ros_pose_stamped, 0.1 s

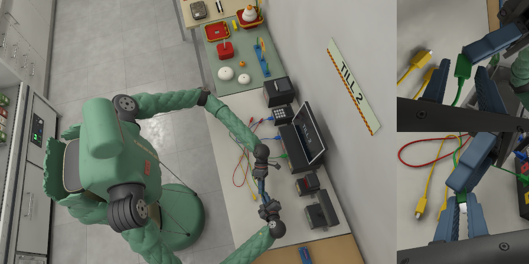R 670 -190 943, 1 89 -46, 76 29 58, 12. L 661 -163 942, -19 -80 -57, -43 -45 78, 34. Base. Camera 479 -550 2468, -5 47 -88, 97 -17 -15
right_pose: {position: {x: 0.6698, y: -0.1905, z: 0.9428}, orientation: {x: -0.360, y: -0.775, z: -0.475, w: 0.211}}
right_gripper: {position: 0.0116}
left_pose: {position: {x: 0.6613, y: -0.1625, z: 0.9424}, orientation: {x: 0.851, y: -0.242, z: 0.020, w: 0.466}}
left_gripper: {position: 0.0336}
base: {forward: 0.0000, left: 0.0000, turn_left: 0.000}

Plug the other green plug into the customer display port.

right_pose: {position: {x: 0.6697, y: -0.1904, z: 0.9429}, orientation: {x: -0.359, y: -0.775, z: -0.475, w: 0.211}}
right_gripper: {position: 0.0000}
left_pose: {position: {x: 0.6613, y: -0.1624, z: 0.9425}, orientation: {x: 0.851, y: -0.242, z: 0.020, w: 0.466}}
left_gripper: {position: 0.0041}
